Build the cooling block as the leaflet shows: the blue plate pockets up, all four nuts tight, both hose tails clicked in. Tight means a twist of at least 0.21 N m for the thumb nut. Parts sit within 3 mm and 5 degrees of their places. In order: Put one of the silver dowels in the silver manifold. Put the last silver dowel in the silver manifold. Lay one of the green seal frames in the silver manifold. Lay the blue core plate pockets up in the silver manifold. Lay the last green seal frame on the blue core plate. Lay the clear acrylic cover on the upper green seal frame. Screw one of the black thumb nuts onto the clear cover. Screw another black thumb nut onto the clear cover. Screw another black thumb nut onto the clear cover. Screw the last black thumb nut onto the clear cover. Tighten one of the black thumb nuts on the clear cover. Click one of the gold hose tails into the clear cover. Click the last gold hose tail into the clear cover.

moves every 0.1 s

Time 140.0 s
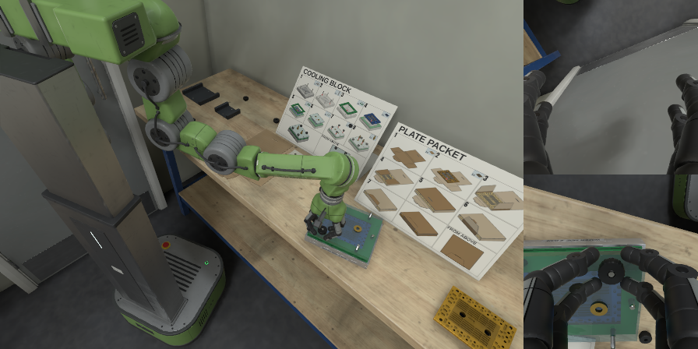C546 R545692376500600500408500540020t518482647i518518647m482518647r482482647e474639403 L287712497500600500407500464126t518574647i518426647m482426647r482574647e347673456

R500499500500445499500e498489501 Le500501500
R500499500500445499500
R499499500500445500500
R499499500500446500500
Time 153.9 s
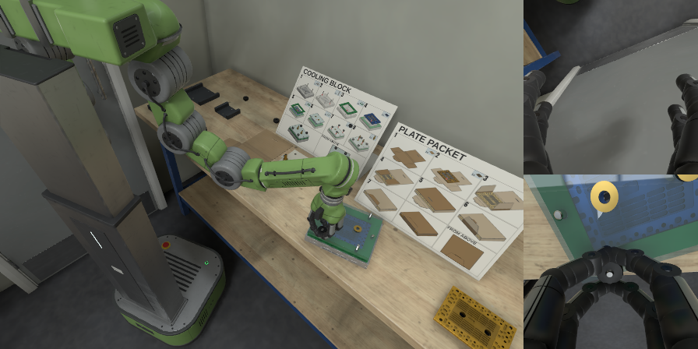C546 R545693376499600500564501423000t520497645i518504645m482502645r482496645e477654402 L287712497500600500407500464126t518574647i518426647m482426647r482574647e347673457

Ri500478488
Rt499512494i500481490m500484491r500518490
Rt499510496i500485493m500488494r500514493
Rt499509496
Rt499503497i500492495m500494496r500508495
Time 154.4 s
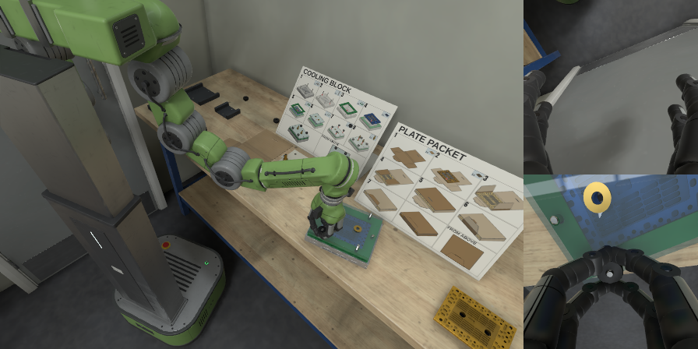C546 R545692376500600501561501421000t520497646i518504646m482502645r482496645e477654402 L287712497500600500407500464126t518574647i518426647m482426647r482574647e347673457

R500498500500497500500t499493500i500504499m500506500r500495500
R500498500500478500500t499486501i500513501m500515502r500487501
R499498500500458499500t499484502i500515502m500517503r500485502
R499498500500449499500t499486502i500515502m500517503r500486502
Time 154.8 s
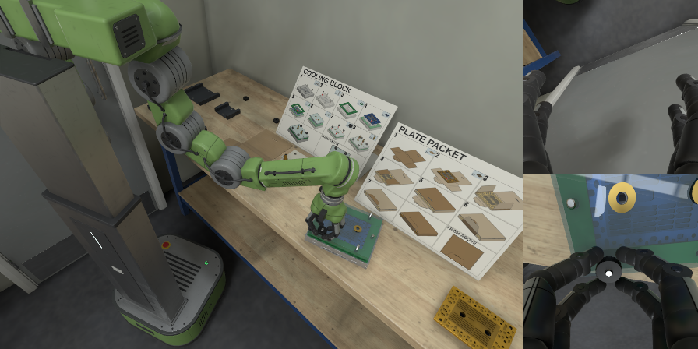C546 R546692376500600500588500453016t519483646i518515647m482515646r482485646e477653402 L287712497500600500407500464126t518574647i518426647m482426647r482574647e347673457

R499499500500448500500t499494501i500506501m500507501r500492501
R499500500500448500500t499500500i500501500m500501500r500498500
R499501500500448500500t500502500r500501500e497490502 Le500501500
R500500500500448500500r500502500
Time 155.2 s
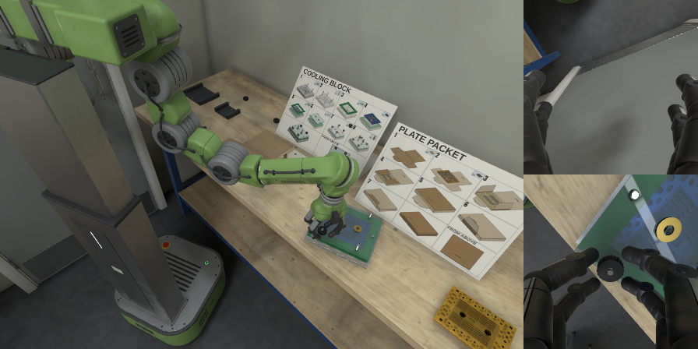C546 R546692376500600500595500530022t518481647i518519647m482519647r482481647e476649402 L287712497500600500407500464126t518574647i518426647m482426647r482574647e347673457

R499499500500448500500
R499499500500448500500
R499500500500448500500
R499500501500448500500
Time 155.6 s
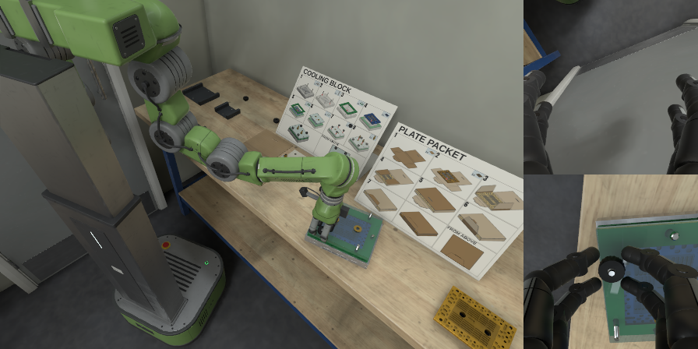C546 R545692376500600500545500589021t519482647i518519647m482518647r482482647e475646402 L287712497500600500407500464126t518574647i518426647m482426647r482574647e347673457

R500499500500448500500
R500499500500448500500
R499500500500448500500
R499500500500449499500
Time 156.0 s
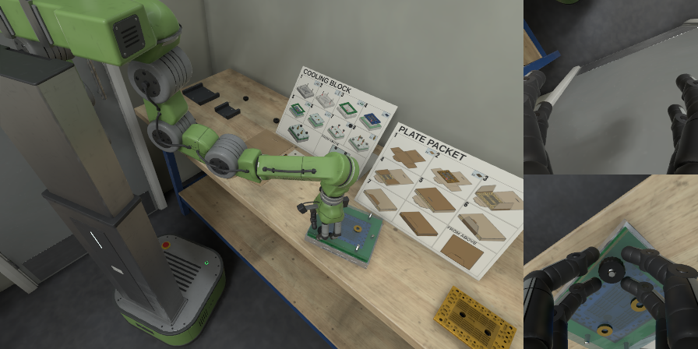C546 R546692376500600500467500594021t519482647i518519647m482518647r482482647e475643403 L287712497500600500407500464126t518574647i518426647m482426647r482574647e347673457

R499499500500448499500
R499500500500448500500
R500500500499452500500
R500499500500470500500
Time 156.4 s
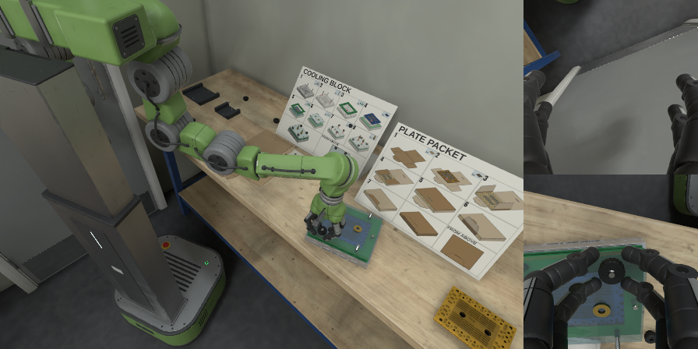C546 R546692376500600500413500549021t519482647i518519647m482518647r482482647e474640403 L287712497500600500407500464126t518574647i518426647m482426647r482574647e347673457

R499499500500490500500
hold
hold
Rt500503500i500497500m500497500r500503500
Rt500505500i500494500m500494500r500506500
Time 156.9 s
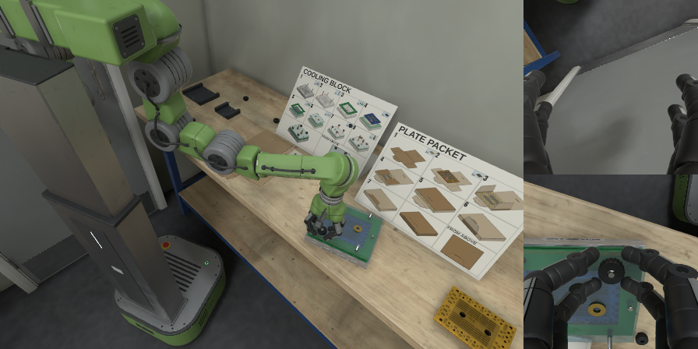C546 R545692376500600500411500546020t519482647i518518647m482518647r482482647e474640403 L287712497500600500407500464126t518574647i518426647m482426647r482574647e347673457

Rt500505500
Rt500505500i500494500m500494500r500506500
Rt500505500i500494500m500494500r500506500
Rt500505500i500494500m500494500r500506500
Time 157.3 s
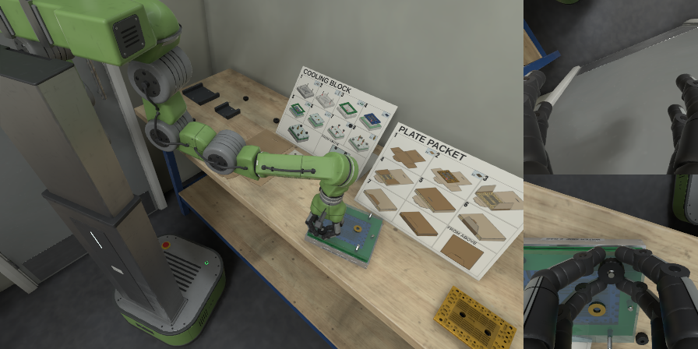C546 R545692376500600500411500546007t519489647i518511647m482512647r482489647e474640403 L287712497500600500407500464126t518574647i518426647m482426647r482574647e347673457

Rt500505500i500494500m500500499r500506500
Rt500505500i500497499r500501499
Rt500504498i500493497m500492497r500508497
Rt500508495i500485492m500482493r500516492
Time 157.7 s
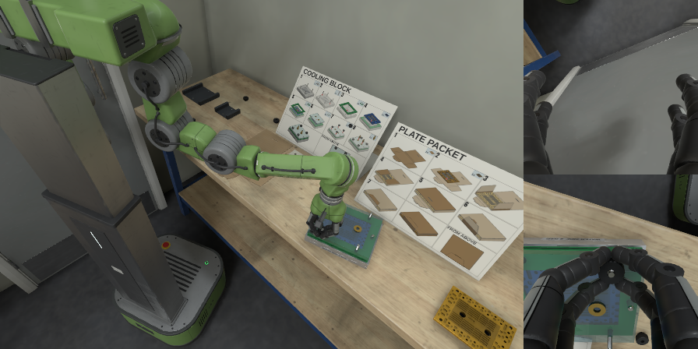C546 R545692376500600500411500546000t519494647i518508647m482511647r482491647e474640403 L287712497500600500407500464126t518574647i518426647m482426647r482574647e347673457

R500499500500503500500t500510494i500482490m500479491r500519490
R500499500500523500500e500500500
R499499499500544499500i500483492r500517491
R499498499500552499500t499511495i500481491m500481491r500519491
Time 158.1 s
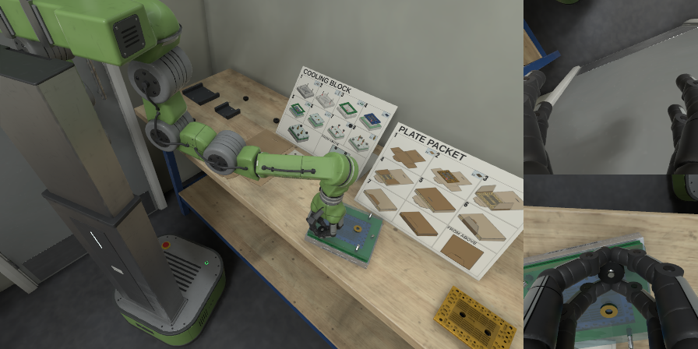C546 R545693376500600500432500573000t519495645i518506646m482506646r482494646e474641403 L287712497500600500407500464126t518574647i518426647m482426647r482574647e347673457

R500498499500554500500t499513493i500479489m500479489r500521489
R500499499500555500500t499514492i500477487m500477487r500523487
R500499499500555500500m500477487
R500498499500554500500
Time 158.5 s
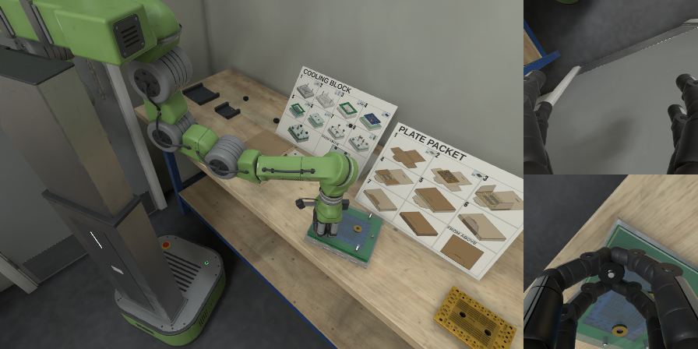C546 R545693376500600500508500600000t519495645i518506646m482506646r482495646e475645403 L287712497500600500407500464126t518574647i518426647m482426647r482574647e347673457

R500498499500554500500
R500499499500554500500
R500499499500555500500
R500499499500555500500
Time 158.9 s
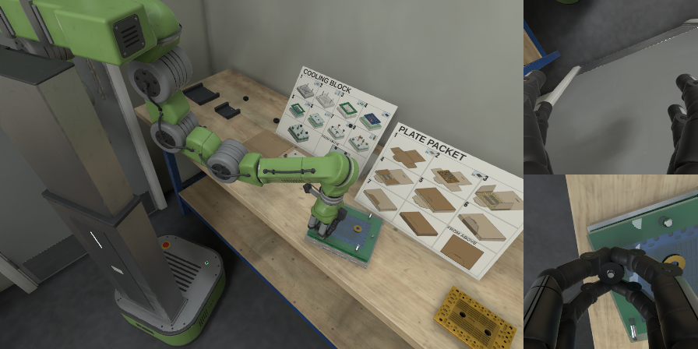C546 R545693376499600500579501561000t519495645i518506646m482506646r482495646e476648402 L287712497500600500407500464126t518574647i518426647m482426647r482574647e347673457

R500498499500554500500e501504499
R500499499500554500500
R500499499500555500500
R499498499500555500500
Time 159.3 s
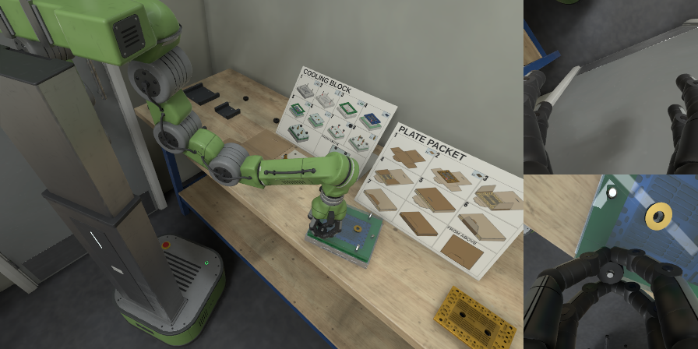C546 R546693376499600500598501483000t519495645i518505646m482503645r482497645e477651402 L287712497500600500407500464126t518574647i518426647m482426647r482574647e347673457

R499498499500550499500
R499499499500531499500
R499498500500511500500r500520489
Rt499512494i500481490m500484491r500517491
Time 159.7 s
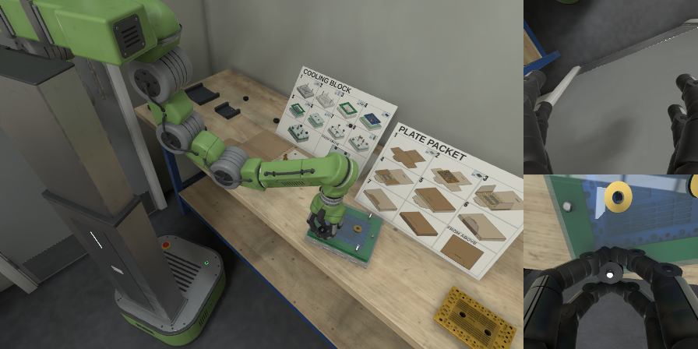C546 R545693376500600501579500439000t519495645i518505646m482503645r482497645e477653402 L287712497500600500407500464126t518574647i518426647m482426647r482574647e347673457

Rt499510495i500483491m500486492r500514492
Ri500484492m500487493r500513493
hold
hold
R499497499
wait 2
R499497500t499508496i500487493m500490494r500511494
Rt499499499i500497497m500500499r500500498
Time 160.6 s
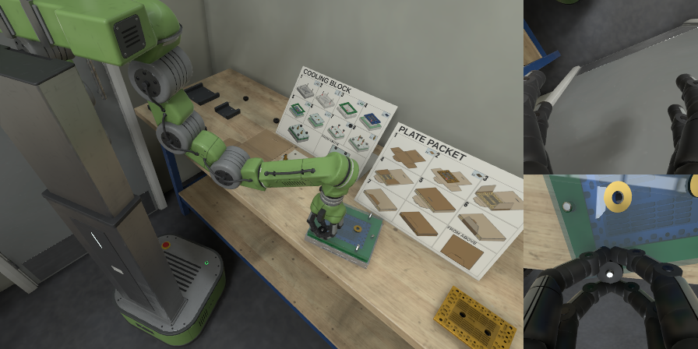C546 R546693376500600501579501439000t519494646i518506646m482503645r482497645e477653402 L287712497500600500407500464126t518574647i518426647m482426647r482574647e347673457

R499496500t499489501i500510500m500513501r500488501
R499495500t500486501i500514501m500517502r500483502
R499495500t500486501i500515501m500518502r500482502
R498496501t500491501i500509501m500511502r500486502
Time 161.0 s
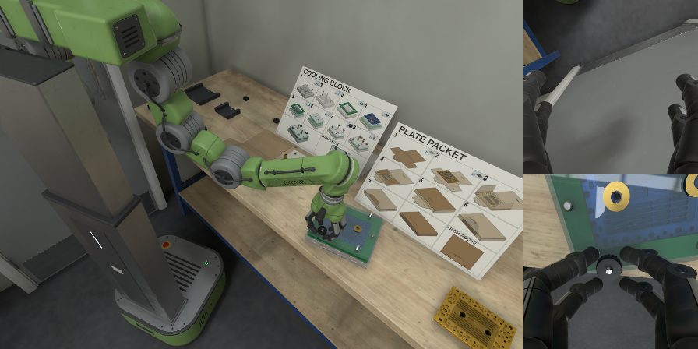C546 R546691376500600500579500439023t519480646i518519646m482519646r482481646e477652402 L287712497500600500407500464126t518574647i518426647m482426647r482574647e347673457

R499490501t500498500i500503500m500503500r500495500e500491500 Le499500500
R500481502500499500500t500501500r500501500e500484501
R501474508500496500500m500499500e501477503 Le501498499
R502471516500491500500e500473506 Le500501500
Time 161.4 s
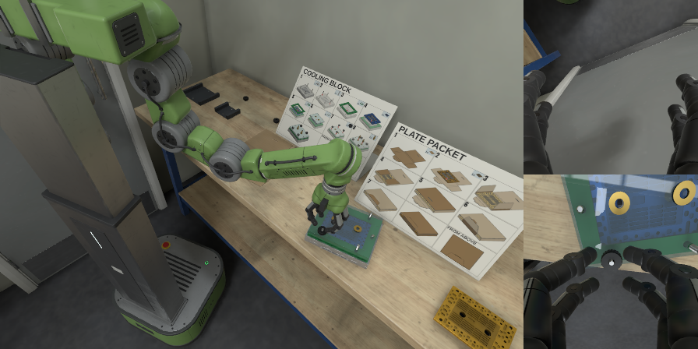C546 R546682378500600500582500442025t519479647i518520647m482520647r482479647e477646402 L287712497500600500407500464126t518574647i518426647m482426647r482574647e347673456

R503479522500479500500t500501500e498474509 Le500503500
R504489525500466500500e497481510
R504495526500460500500e498487510 Le500499500
R505498525500460500500
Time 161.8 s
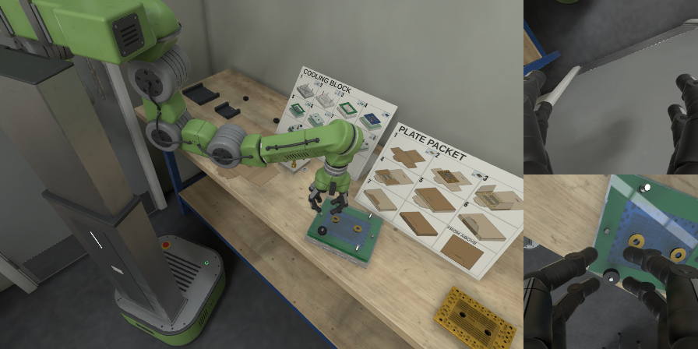C546 R548678389500600500599500490024t519480647i518520647m482520647r482480647e476637406 L287712497500600500407500464126t518574647i518426647m482426647r482574647e347673456

R505499525500460500500
R504499526500460500500
R504499526500460500500
R504499526501460500500
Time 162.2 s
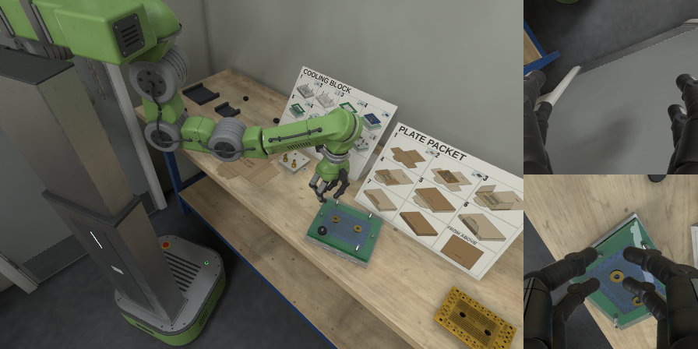C546 R550678401500600500587500549024t519480647i518520647m482520647r482480647e476635411 L287712497500600500407500464126t518574647i518426647m482426647r482574647e347673456

R504499525501460500500
R504499526500460500500
R504499526500460499500e501492509
R504499525501460499500
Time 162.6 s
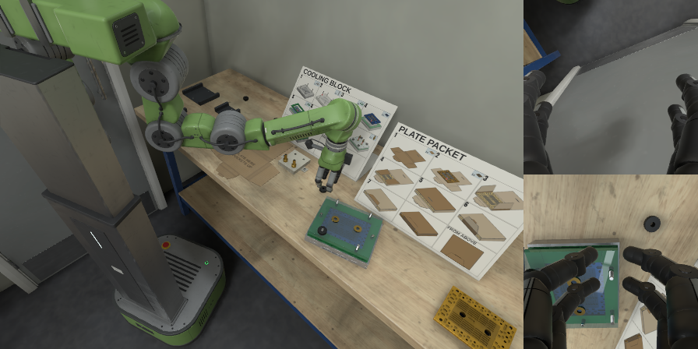C546 R552677412500600500542500591024t519480647i518520647m482520647r482480647e477632415 L287712497500600500407500464126t518574647i518426647m482426647r482574647e347673456

R504500525501460500500
R504500525500461500500
R504500523500463500500
R504500522500466500500
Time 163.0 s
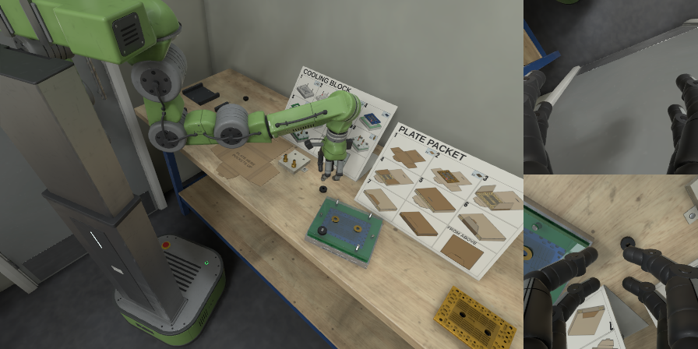C546 R554678423500600500485500599024t519480647i518520647m482520647r482480647e478629418 L287712497500600500407500464126t518574647i518426647m482426647r482574647e347673456

R503502519500469499500
R502506516501472499500
R501509512501477500500
R501512508500482500500
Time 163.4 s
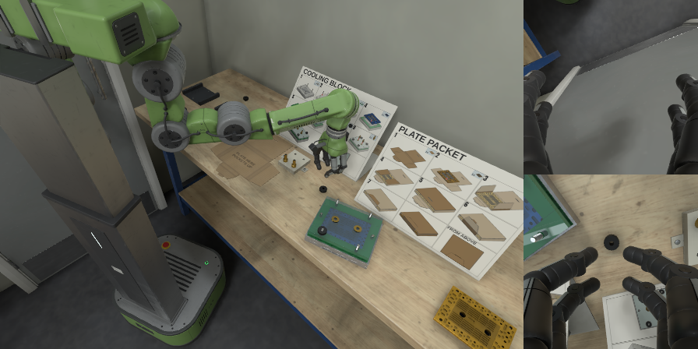C546 R555681430500600500448499585024t519480647i518520647m482520647r482480647e480628421 L287712497500600500407500464126t518574647i518426647m482426647r482574647e347673456

R500512504500490500500
R500510501
R499506499
hold
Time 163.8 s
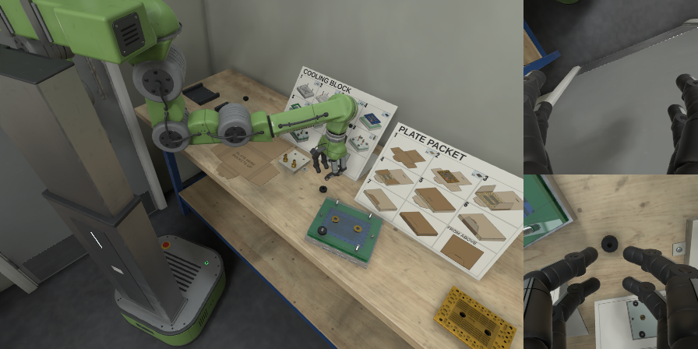C546 R555685431499600500443499582024t519480647i518520647m482520647r482480647e480630421 L287712497500600500407500464126t518574647i518426647m482426647r482574647e347673456

hold
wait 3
R500500499
hold
hold
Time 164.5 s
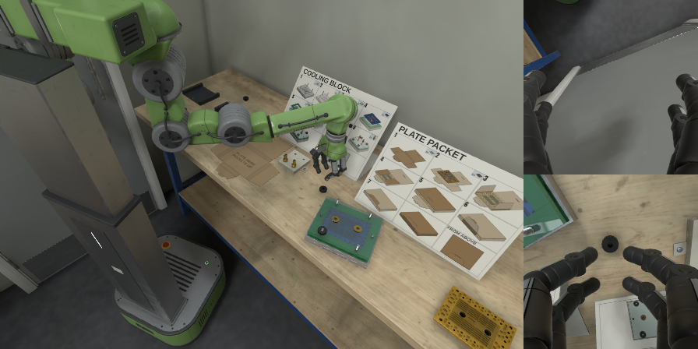C546 R556685430500600500443499582024t519480647i518520647m482520647r482480647e480630421 L287712497500600500407500464126t518574647i518426647m482426647r482574647e347673456

hold
R499512499 Le498506501
R499524499500500499500
R499528499
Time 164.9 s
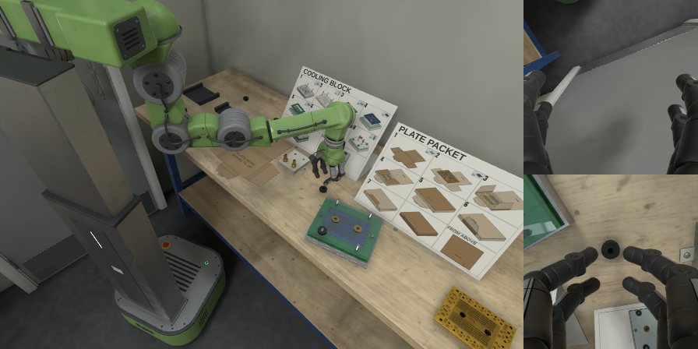C546 R555692430500600500443500582024t519480647i518520647m482520647r482480647e479634421 L287712497500600500407500464126t518574647i518426647m482426647r482574647e347674457

R500527500
R499525499
R499521499
R499517499
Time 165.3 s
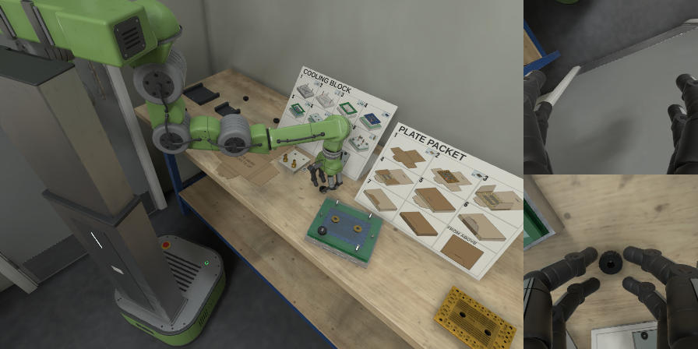C546 R555703430500600500443500582024t519480647i518520647m482520647r482480647e479639421 L287712497500600500407500464126t518574647i518426647m482426647r482574647e347674457

R499514499
R499509499
R500504500
R499501500
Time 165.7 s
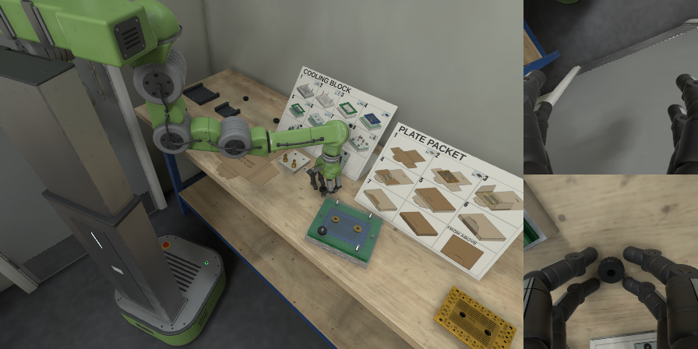C546 R556706430500600500443500582024t519480647i518520647m482520647r482480647e479641421 L287712497500600500407500464126t518574647i518426647m482426647r482574647e347674457

hold
R499500499
hold
Rt500503500i500497500m500497500r500503500
Rt500505500i500495500m500495500r500505500
Rm500495500r500505500
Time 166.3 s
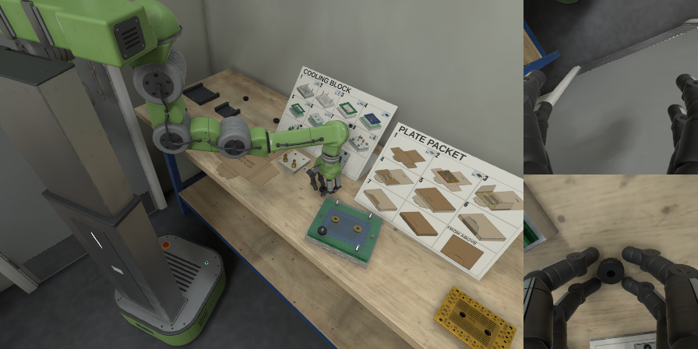C546 R555706430500600500443500582020t519482647i518518647m482519647r482482647e479641421 L287712497500600500407500464126t518574647i518426647m482426647r482574647e347674457

Rt500505500i500495500m500495500r500505500
Rt500505500i500495500m500495500r500505500
Rt500505500i500495500m500495500r500505500
Rt500505500i500495500m500494500r500505500
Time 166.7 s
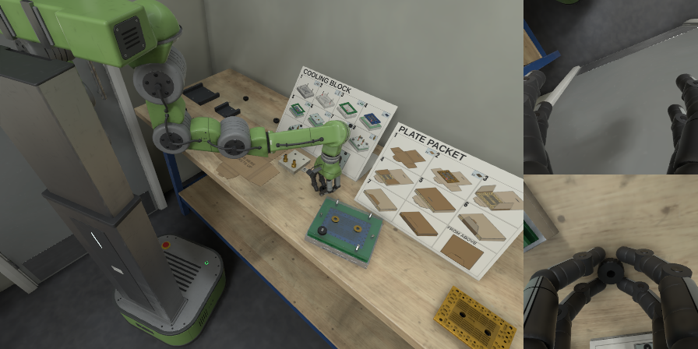C546 R555706430500600500443500582008t519489647i518513647m482513647r482488647e479641421 L287712497500600500407500464126t518574647i518426647m482426647r482574647e347674457

Rt500505500i500495500m500494500r500505500
Rt500505500i500495500m500494500r500506500
Rt500505500i500497500m500494500r500501500
Rt500502499i500496498m500495498r500505498
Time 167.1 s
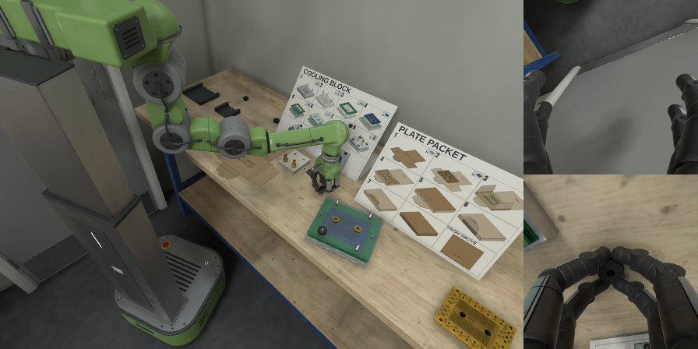C546 R555706430500600500443500582000t519493647i518509647m482509648r482491648e479641421 L287712497500600500407500464126t518574647i518426647m482426647r482574647e347674457

Rt500505497i500491495m500490495r500510495
Rt500509494i500485492m500485491r500516492
hold
Rt499509495i500486493m500486493r500515493
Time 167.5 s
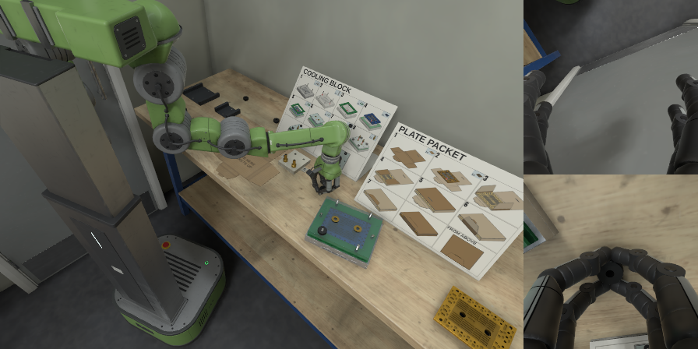C546 R555707430500600500443500582000t519495645i518507645m482505645r482493646e479641421 L287712497500600500407500464126t518574647i518426647m482426647r482574647e347674457

Rt499509496i500486494m500487494
hold
hold
R500495500
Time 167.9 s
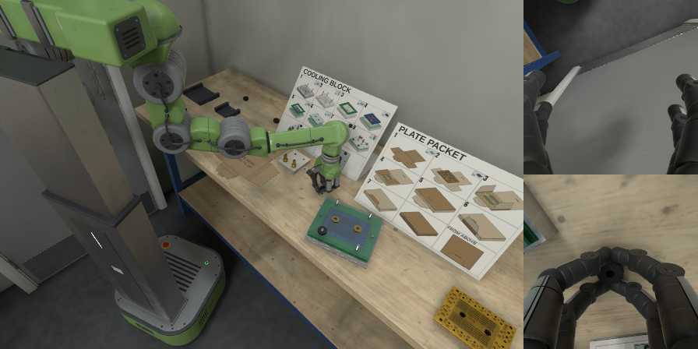C546 R555707430500600500443500582000t519495646i518507646m482505645r482494646e479641421 L287712497500600500407500464126t518574647i518426647m482426647r482574647e347674457

R500490500
R499486499
R499482499
R499479500
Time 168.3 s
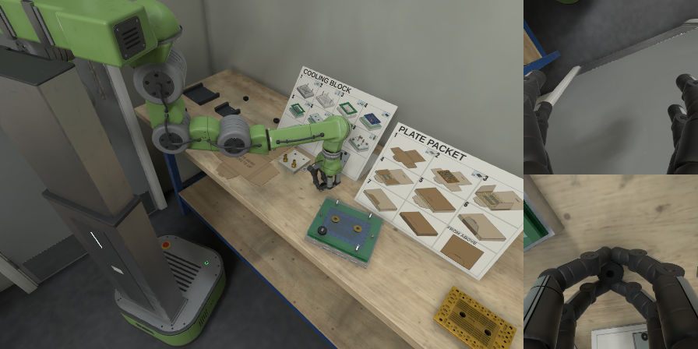C546 R555701430500600500443500582000t519495646i518507646m482505645r482494646e478639421 L287712497500600500407500464126t518574647i518426647m482426647r482574647e347674457

R500478500
R499486500
R499495499
hold
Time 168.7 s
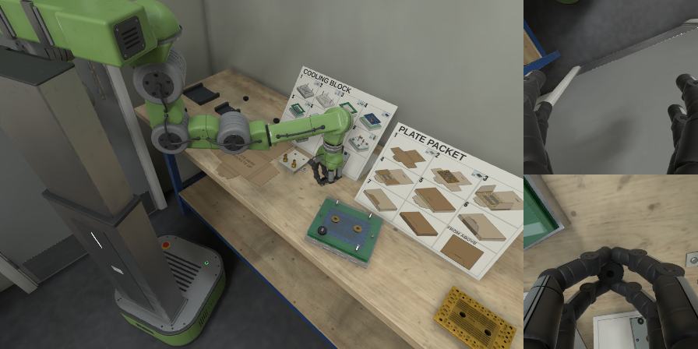C546 R555695430501600500443500582000t519495646i518507646m482505645r482494646e479637421 L287712497500600500407500464126t518574647i518426647m482426647r482574647e347674457

hold
R503493496500490500500
R506487493500480500500
R508483490500473500500
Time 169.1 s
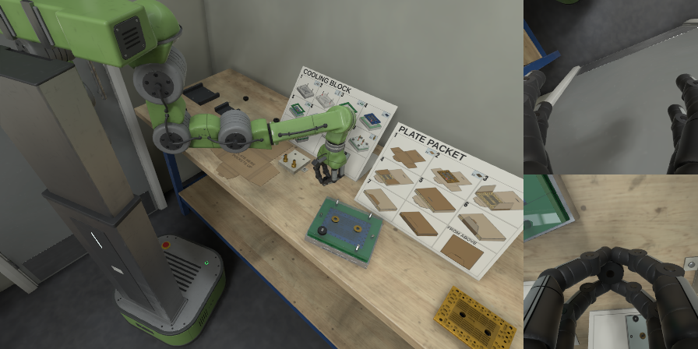C546 R557693429500600500432500573000t519495646i518507646m482505645r482494646e480635421 L287712497500600500407500464126t518574647i518426647m482426647r482574647e347674457

R509482487500468500500
R511480486500464500500e511480496
R512479485499462500500e512482495
R513479483499461499500e513486494
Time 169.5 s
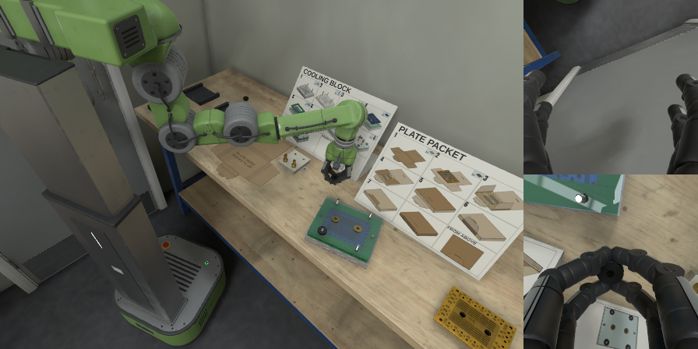C546 R562684423500600500404500528000t519495646i518507646m482505645r482494646e485627419 L287712497500600500407500464126t518574647i518426647m482426647r482574647e347674457

R513481482500460500500e514490493
R513482480500460500500e515493492
R513484479500460500500e514492492
R514486477500460499500e515492491
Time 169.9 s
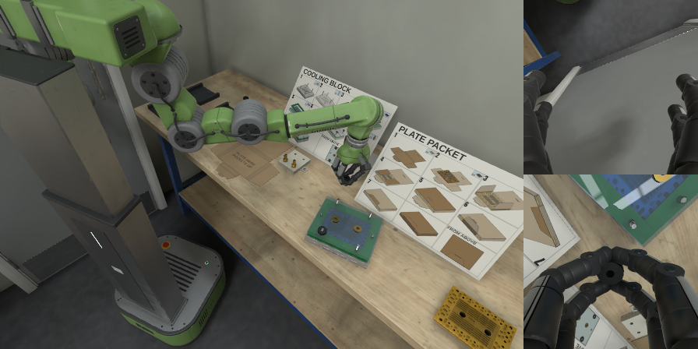C546 R568677415500600500405500468000t519495646i518507646m482505645r482494646e492623416 L287712497500600500407500464126t518574647i518426647m482426647r482574647e347674457

R514488476500460499500e515493490
R513491476500460499500e515493489
R513493475499460499500e514493489
R512497476499462499500e514495489
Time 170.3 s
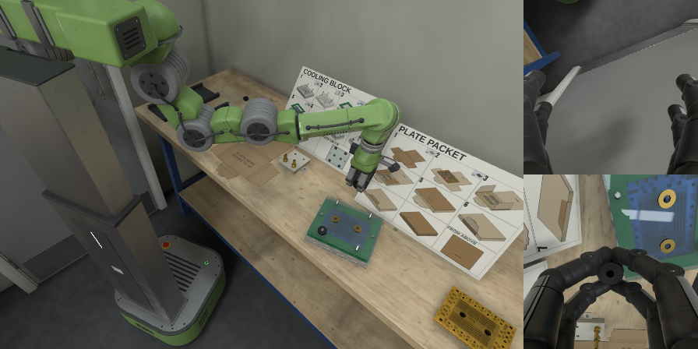C546 R575673404500600500441500419000t519495646i518507646m482505645r482494646e498620411 L287712497500600500407500464126t518574647i518426647m482426647r482574647e347674457

R510499476500464500500e513496489
R508502479500468500500e511500490
R507503482500472499500e508500491
R505505485500476499500e506499493
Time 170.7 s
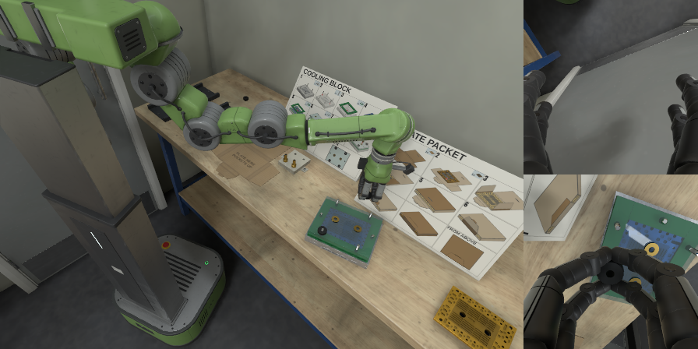C546 R579674395499600500487500401000t519495646i518507646m482505645r482494646e504618406 L287712497500600500407500464126t518574647i518426647m482426647r482574647e347675457

R504507488500480499500
R502509494500486499500
R500509497499492499500
R499505499
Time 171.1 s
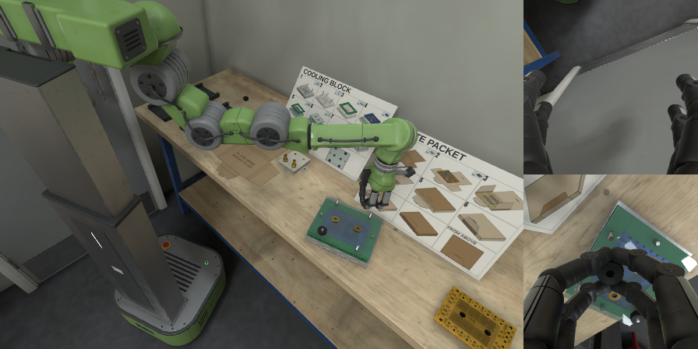C546 R581678391500600500509500400000t519495646i518507646m482505645r482494646e505619405 L287712497500600500407500464126t518574647i518426647m482426647r482574647e347675457

hold
hold
hold
R499499499501500500500
R504503500
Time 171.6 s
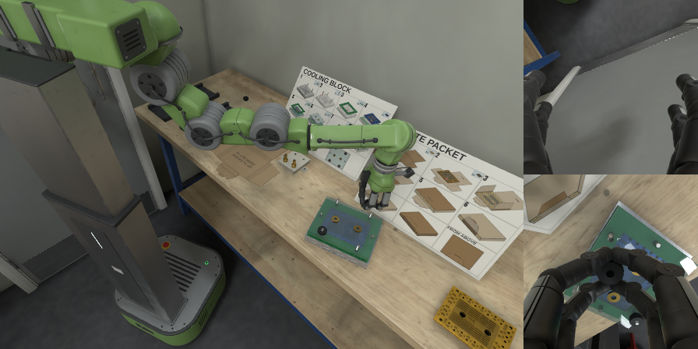C546 R581679391500600500510500400000t519495646i518507646m482505645r482494646e505619405 L287712497500600500407500464126t518574647i518426647m482426647r482574647e347675457

R513511500
R515514501e516501499 Le500499500
R507513501e508506500
R501509500e501508500
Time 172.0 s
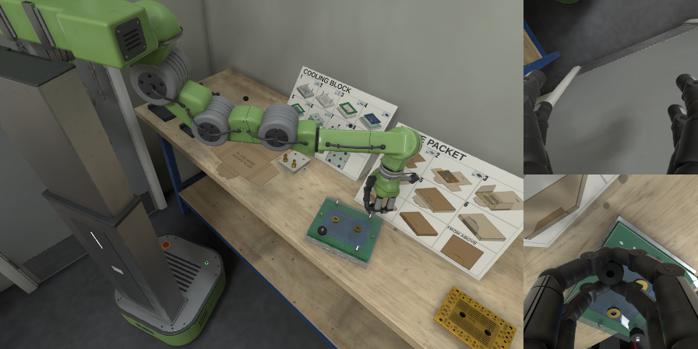C546 R586685392499600500510501400000t519495646i518507646m482505645r482494646e510619404 L287712497500600500407500464126t518574647i518426647m482426647r482574647e347675457

R498505500e500506500
R498502500e500503500
Re501501500
R499499500500499500500
